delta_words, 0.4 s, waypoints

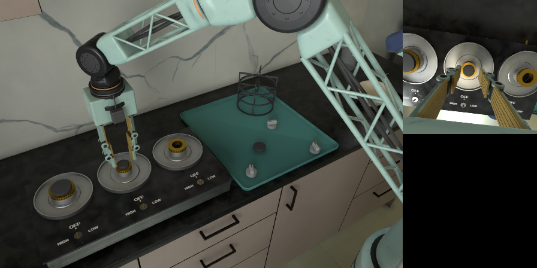R -248 727 756, 0 100 0, 87 0 50, 52. Camera 1737, 0 65 76, 100 1 0

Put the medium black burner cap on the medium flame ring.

R right 79 up 18 away 33 tipaway 0 open 19
